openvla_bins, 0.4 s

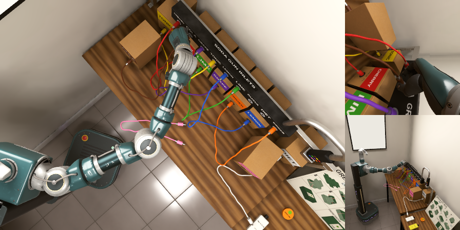R 54 -321 1091, 46 -35 81, -67 -74 6, 5, tips 16 32 124, 16 59 125, 7 45 62, -10 43 55, -22 42 50. Base. Camera 1338, 1 -9 -100

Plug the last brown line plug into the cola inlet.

133 124 129 128 128 128 0 128 135 124 130 121 124 128 128 129 128 128 129 129 128 129 128 128 128
